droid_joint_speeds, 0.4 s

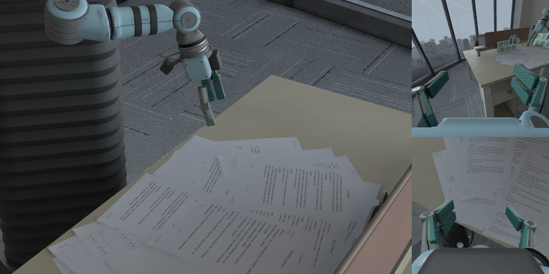R joints -4 67 99 60 -73 27, 363 -489 937, 28 -6 -96, -31 -95 -3, 102. L joints 45 27 21 106 -89 64, 534 247 1003, 45 -89 -7, -89 -44 -11, 120. Torso joints 422. Camera 47 -1813 1685, 19 83 -52, 98 -21 2

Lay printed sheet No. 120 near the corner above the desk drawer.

[0.31, -0.70, -0.81, -0.63, 0.50, -0.30, 0.25, -0.07, 0.00, 0.14, 0.03, 0.03, 0.07, 0.00, 0.000]
